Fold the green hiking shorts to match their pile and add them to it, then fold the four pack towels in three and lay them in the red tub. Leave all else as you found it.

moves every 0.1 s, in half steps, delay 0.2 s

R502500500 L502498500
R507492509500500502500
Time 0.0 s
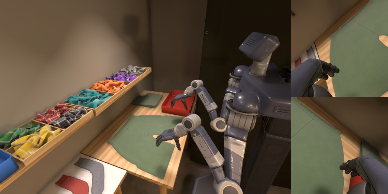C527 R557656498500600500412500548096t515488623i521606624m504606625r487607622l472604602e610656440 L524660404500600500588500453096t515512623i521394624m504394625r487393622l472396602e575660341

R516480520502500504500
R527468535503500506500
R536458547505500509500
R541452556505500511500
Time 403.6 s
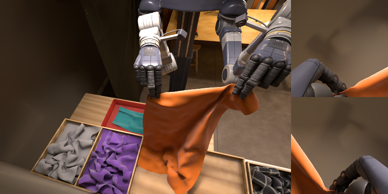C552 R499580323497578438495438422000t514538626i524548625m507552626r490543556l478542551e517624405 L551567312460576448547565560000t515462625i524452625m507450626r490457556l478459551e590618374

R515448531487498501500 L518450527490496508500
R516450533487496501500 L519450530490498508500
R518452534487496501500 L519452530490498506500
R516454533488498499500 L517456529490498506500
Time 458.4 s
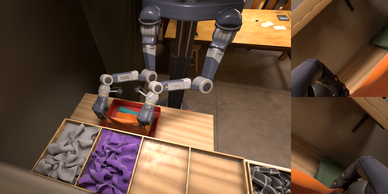C552 R418697367493598479466478409000t515537624i524547625m506548626r490543556l478542551e491679438 L478695351489597480547522586000t514461624i524454624m506453625r490457556l478458551e571668403

R500506494
L502500500
R503498503500500500500
hold
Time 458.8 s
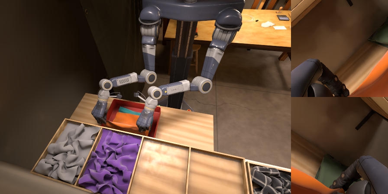C552 R417701364492598480466479408000t515537624i525547625m506548626r490543556l478542551e490678437 L477699348490598481547521586000t514461624i524454624m506453625r490457556l478458551e570667402

hold
hold
hold
hold
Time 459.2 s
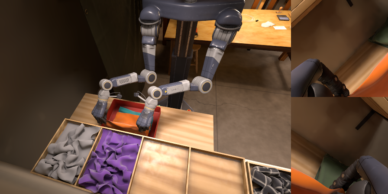C552 R417701364493598480466479408000t515537624i525547625m506548626r490543556l478542551e490678437 L477699348490598481547521586000t514461624i524454624m506453625r490457556l478458551e570667402

hold
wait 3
R505502512 L505504512502500499500
R507506522502500499500 L509510523
R511514532504500499500 L512514536502500499500
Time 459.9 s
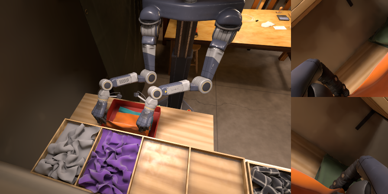C552 R417701364493598480466479408000t515537624i525547625m506548626r490543556l478542551e490679437 L478699349490598482547520586000t514461624i524454624m506453625r490457556l478458551e570668403

R513518538504500499500 L512518542505500497500
R513522545505500497500 L513524547507500498500
R513526545507500498500 L515528547507500498500
R513532545507500498500 L515534547505500495500
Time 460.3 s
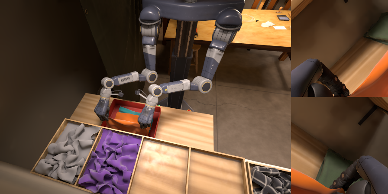C552 R419705373494598484465483408000t515537624i525547625m506548626r490543556l478542551e492682443 L480704358492599485547517587000t514461624i524454624m506453625r490457556l478458551e573671406

R514534543507500498500 L513536545505500497500
R513536538507500498500 L513538540505500497500e514512512
R512540536505500497500 L513542538505500497500
R510542533505500497500 L512544536507500498500
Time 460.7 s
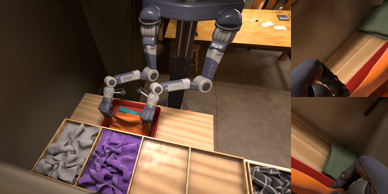C552 R422713382496599489465488407000t515537624i525547625m506548626r490543556l478542551e495685450 L482712367494599489547512587000t514461624i524454624m506453625r490457556l478458551e575675410

R511544532507500498500 L510544533507500498500
R511544532506500500500 L510546533505500497500
R511544532504500499500 L512546534505500497500
R510542533505500497500 L512544536505500497500
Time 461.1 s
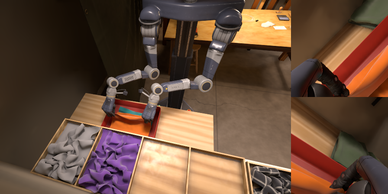C552 R424723389497600493465493407000t515537624i525547625m506548626r490543556l478542551e497687457 L484722375496600494548507588000t514461624i524454624m506453625r490457556l478458551e577678414

R512540536507500498500 L511542538505500497500
R512538536509500498500 L513542540507502496500
R511538538509500496500 L513538540509500496500
R511534538509500496500 L513534540509500496500
